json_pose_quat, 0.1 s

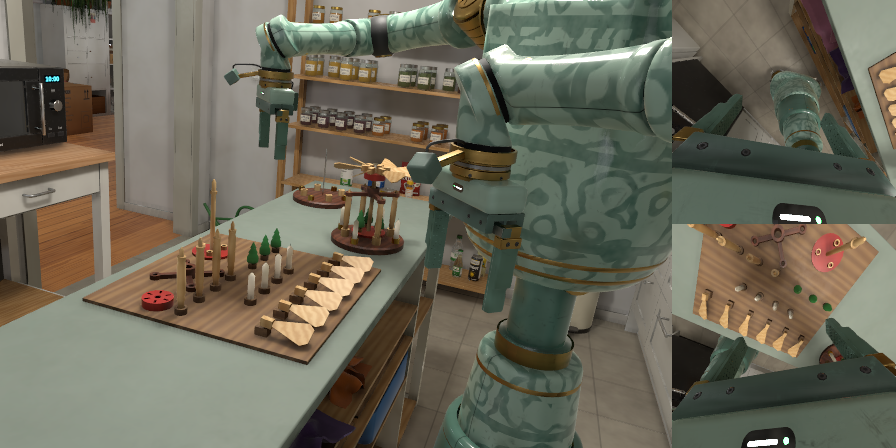R 355 -444 293, 0 0 -100, 0 -100 0, 110. L 297 164 266, -1 0 -100, 0 -100 0, 110. Base. Camera 670 650 504, -38 -87 -30, -92 37 10
{"right": {"position": [0.355, -0.444, 0.293], "rotation": [0.001, 1.000, 0.001, 0.000], "gripper": 0.110}, "left": {"position": [0.297, 0.164, 0.266], "rotation": [0.000, -1.000, 0.000, 0.004], "gripper": 0.110}, "base": [0.000, 0.000, 0.000]}

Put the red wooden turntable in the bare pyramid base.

{"right": {"position": [0.356, -0.445, 0.292]}, "left": {"position": [0.298, 0.163, 0.265], "rotation": [0.001, -1.000, 0.000, 0.005]}, "base": [-0.003, 0.000, 0.019]}
